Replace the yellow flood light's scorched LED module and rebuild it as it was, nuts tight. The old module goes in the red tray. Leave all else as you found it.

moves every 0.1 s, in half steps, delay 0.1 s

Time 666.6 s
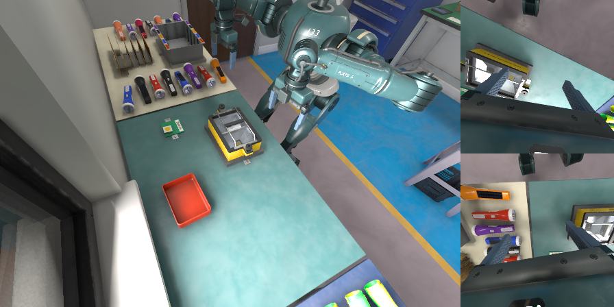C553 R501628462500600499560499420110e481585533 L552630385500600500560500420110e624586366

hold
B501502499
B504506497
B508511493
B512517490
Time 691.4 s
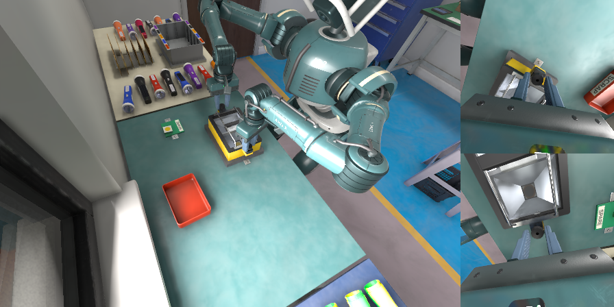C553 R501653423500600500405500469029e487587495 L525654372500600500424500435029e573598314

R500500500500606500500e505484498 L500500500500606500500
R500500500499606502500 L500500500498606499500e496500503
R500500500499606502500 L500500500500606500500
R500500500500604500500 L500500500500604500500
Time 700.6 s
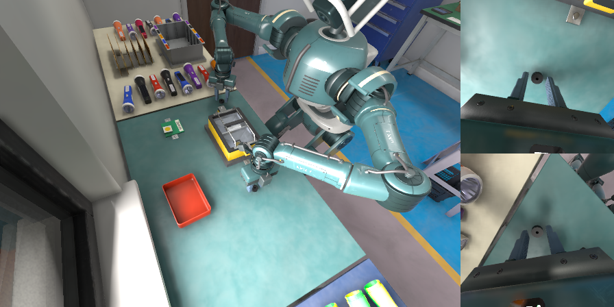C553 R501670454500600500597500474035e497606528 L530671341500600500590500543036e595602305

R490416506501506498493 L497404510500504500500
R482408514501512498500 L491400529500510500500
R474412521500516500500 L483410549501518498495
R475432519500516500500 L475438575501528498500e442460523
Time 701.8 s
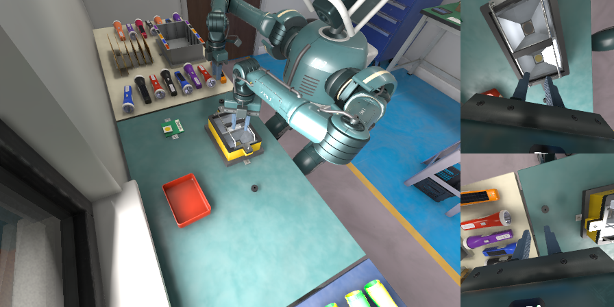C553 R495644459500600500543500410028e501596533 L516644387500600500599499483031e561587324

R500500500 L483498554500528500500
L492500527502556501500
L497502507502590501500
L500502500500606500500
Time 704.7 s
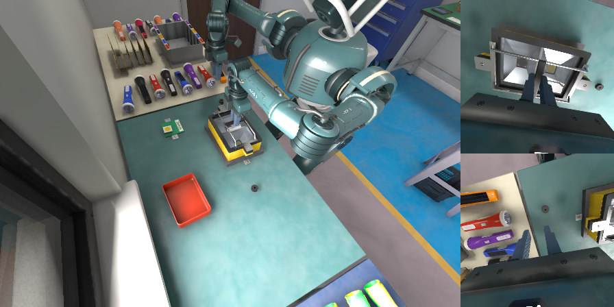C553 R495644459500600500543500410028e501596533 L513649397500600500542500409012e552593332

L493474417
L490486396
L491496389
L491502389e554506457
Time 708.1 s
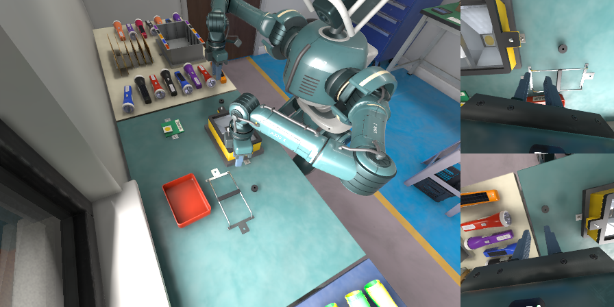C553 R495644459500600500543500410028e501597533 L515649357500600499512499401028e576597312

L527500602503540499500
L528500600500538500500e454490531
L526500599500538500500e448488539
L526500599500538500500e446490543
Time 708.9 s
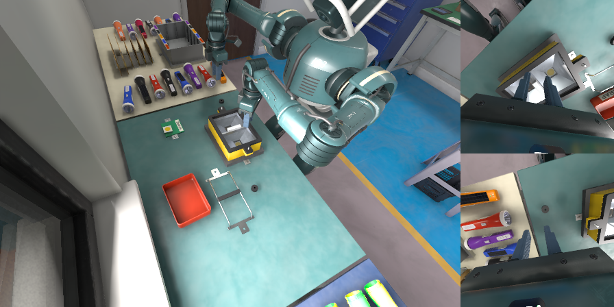C553 R495644459500600500543500410028e501596533 L526650399501600499456500410028e555595328

L508504526501544498500
L501502507501566498500
L500500500500578500500
L500498500500576500500
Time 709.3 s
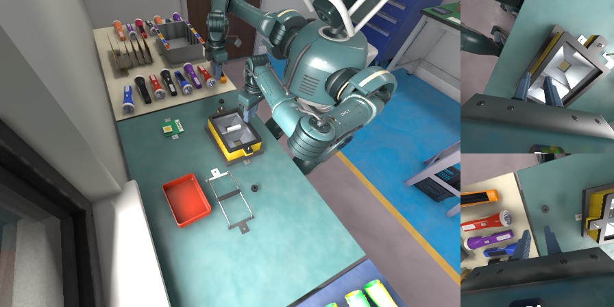C553 R495644459500600500543500410028e501596533 L527651404501600500426500433028e551596332

L500500500500548500500
hold
L501500498500502500500
L500500500
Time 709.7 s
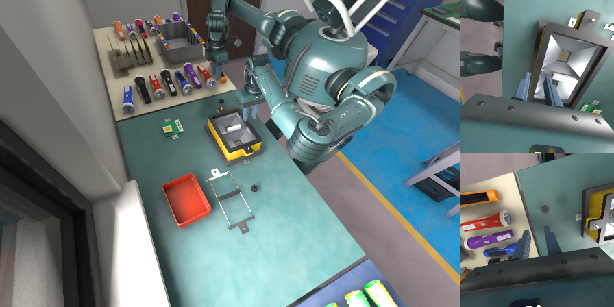C553 R495644459500600500543500410028e501596533 L528651404500600500410500457028e550597332

hold
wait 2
L501516498
L500532496
L500536496
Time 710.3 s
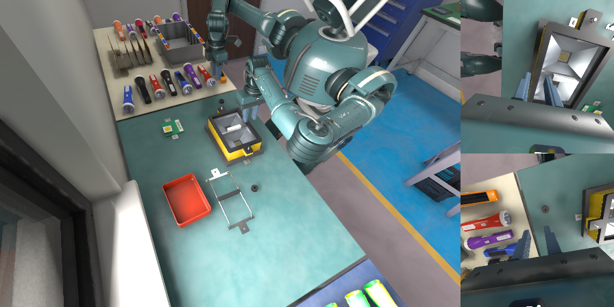C553 R495644459500600500543500410028e501596533 L528653404500600500410500457028e550598332

L501530498
L502516501
hold
L500500500
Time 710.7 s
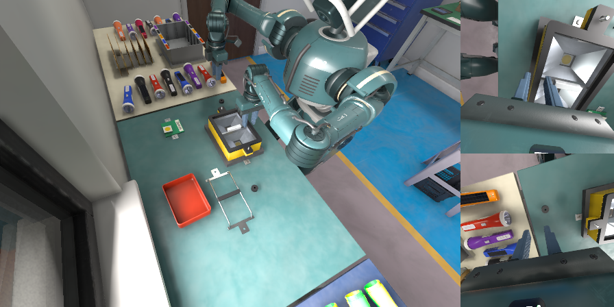C553 R495644459500600500543500410028e501596533 L528658403500600500410500457028e550602332

L500500500500500500472
hold
hold
hold
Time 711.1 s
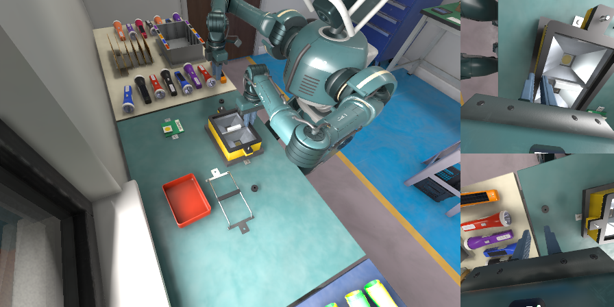C553 R495644459500600500543500410028e501596533 L528658403500600500410500457012e550602332

hold
hold
L500490500
L500470500e502480501
R503500488 L497456488500496500500e511472492
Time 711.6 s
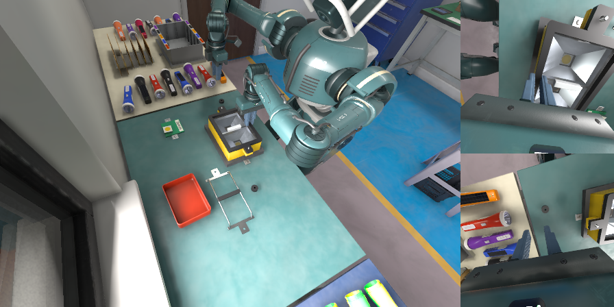C553 R495644459500600500543500410028e501596533 L528656403501600500410501457011e550601332

R512502466 L495450469500488500500e524470478
R519506438 L492458438499476502500
R524508418e456474421 L489474417499468502500
R527508407 L485488406500464500500
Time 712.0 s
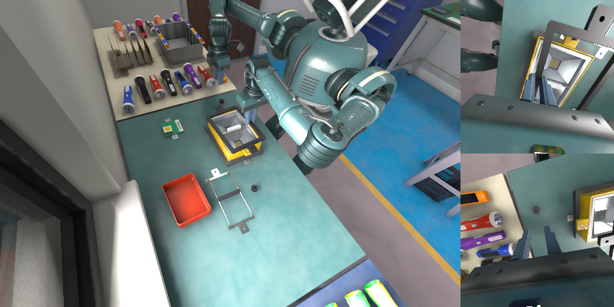C553 R497645450500600500543500410028e497595526 L526647394500600500416500446011e555596327

R531508404 L485496402500462500500
R531508404 L487500403500460500500
R531508404 L487500403499460502500
R529508403 L487500403497462501500
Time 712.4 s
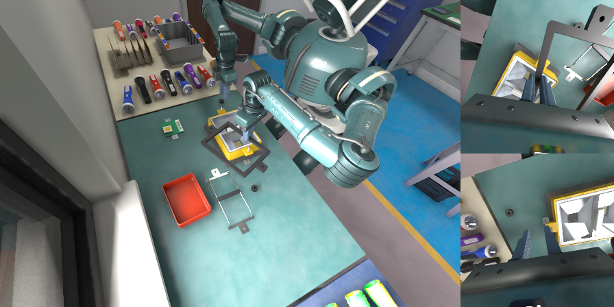C553 R504647429500600500543500410028e488590505 L523646373501600501435501424011e569597316

R529508403e491492394 L487500403498464499500
R530508406e500490398 L487498403500462500500
R529508407499500502500e505496401 L487498403499462502500
R525508421e509500416 L487498403497462501500
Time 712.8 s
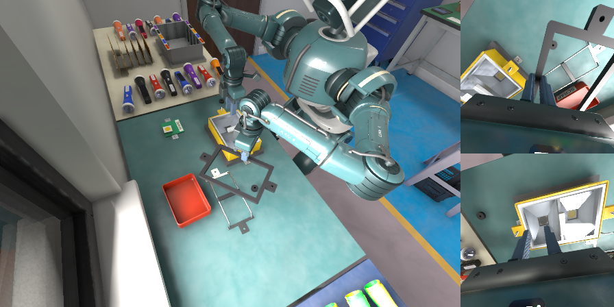C553 R510648409501600501543500410028e486589481 L520646352501600501459501409011e580599310

R517506442e510498443 L487500403498462499500
R510504465e507500468 L487500403500462500500
R505500485 L486498405499462502500
L486498405497462501500
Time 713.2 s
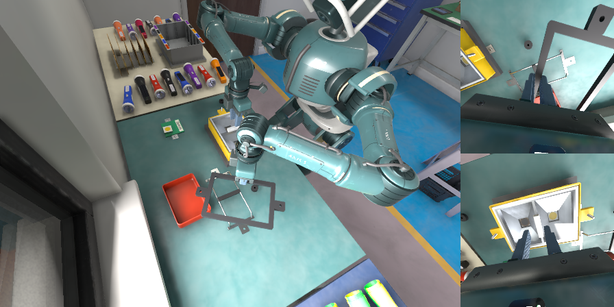C553 R513649397500600501543500410028e488588467 L517646331501600501486501401011e587600307

L487498403497462501500e505498498
L487500403498462499500e502492501
L487500403499462502500
L486510405499462502500
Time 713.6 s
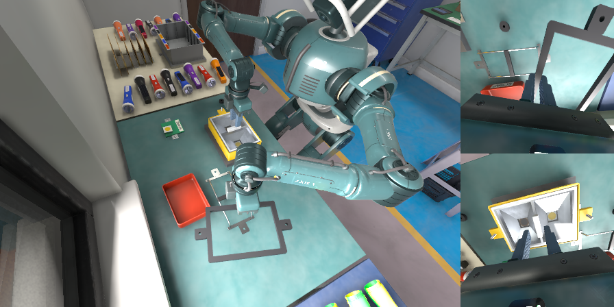C553 R513649397500600500543500410028e488588467 L514647310501600501515500401011e589599307

L487530407498464499500
L487556421498470499500
L490582442497478501500
L494594466497486501500
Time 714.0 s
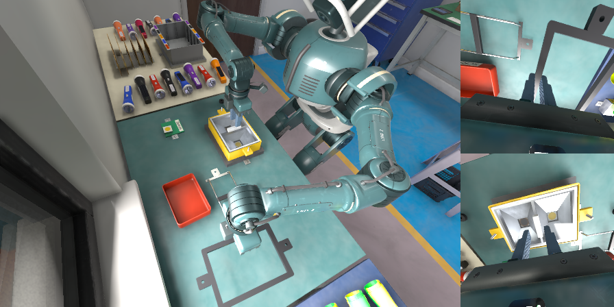C553 R513649397500600500543500410028e488589467 L511655292500600501539501408011e585602308

L497592488
L499574497e493522501
L500548500
L499524502
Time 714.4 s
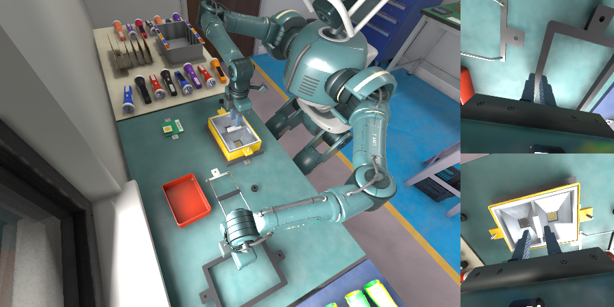C553 R513649397500600500543500410028e488589467 L511673289500600500543500410011e583609308

hold
hold
L500502500
hold
R498510499
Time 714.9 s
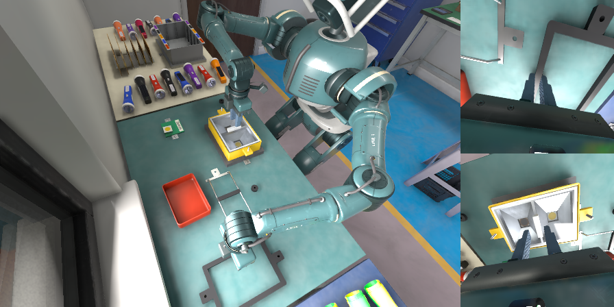C553 R513649397500600500543500410028e488589467 L511675289501600500543500410011e583610308

R497530496
R497540496
R499536497 L500500500
R500524500
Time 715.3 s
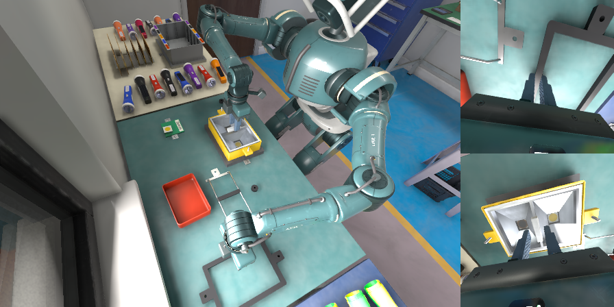C553 R513655397500600500543500410028e487591466 L511675289501600500543500410011e583610308

R502512501 L498498499
R500502500
hold
R500498500500500500480 L500500500500500500517
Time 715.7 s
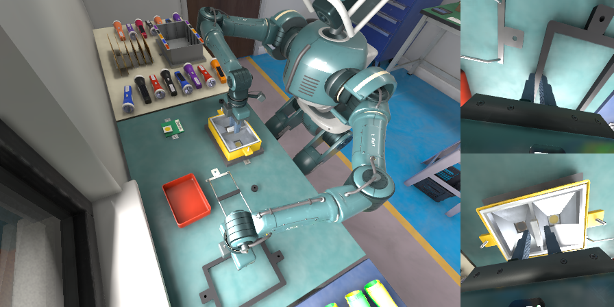C553 R513658397500600500543500410028e487593466 L511674289500600500543500410011e583610308

hold
R500500500
hold
hold
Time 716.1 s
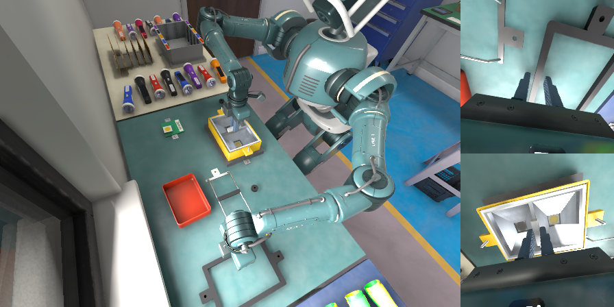C553 R513658397500600500543500410012e487593466 L511674289500600500543500410028e583610308

hold
R500488500500500500495 L500490500
R500464500 L500470500
R491450496498508499500 L502446505
R478450490498522499500 L507426517
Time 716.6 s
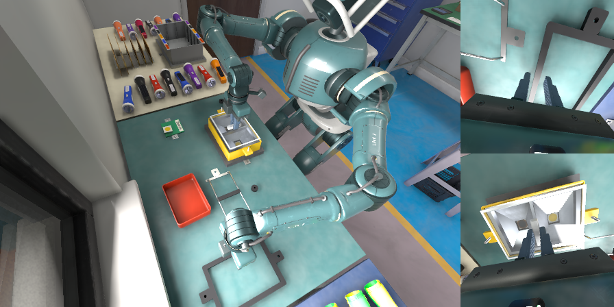C553 R513653397500600500543500410012e487592466 L511670289500600500543500410028e583609308

R468462484500534500500 L516424536500500500494
R464476483500538500500 L528438562
R464488483499538502500 L538456583
R464494483499538502500 L541466591e545482490
